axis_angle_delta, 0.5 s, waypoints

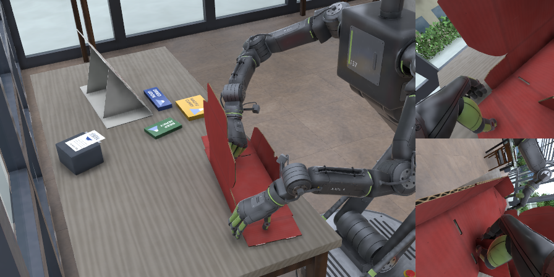R 526 -91 19, 49 0 -87, -8 100 -4, 0, tips 20 31 121, 21 46 124, 5 38 121, -12 47 122, -28 88 110. L 600 229 23, -2 -15 -99, -93 36 -4, 60, tips 15 -9 125, 21 -84 125, 4 -84 126, -12 -85 122, -27 -87 109. Base. Camera 1036 1166 975, -28 -80 -54, -93 37 -7

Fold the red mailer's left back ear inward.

right position: -0.5 -0.2 -1.8; rotation: -0.17 0.88 0.45 2.0; thumb: -0.1 2.5 -1.0; index: -0.3 -1.7 -0.9; middle: 0.0 -0.2 0.0; ring: 0.0 0.1 0.0; little: 0.0 0.1 0.0
left position: -0.1 -2.9 -0.3; rotation: -0.18 -0.18 -0.97 5.0; gripper: 6.0; thumb: 0.0 0.0 -0.1; index: 0.0 0.0 0.1; middle: 0.0 0.0 0.0; ring: 0.0 0.0 0.0; little: 0.0 -0.1 0.0
base: 0.0 0.0 0.0
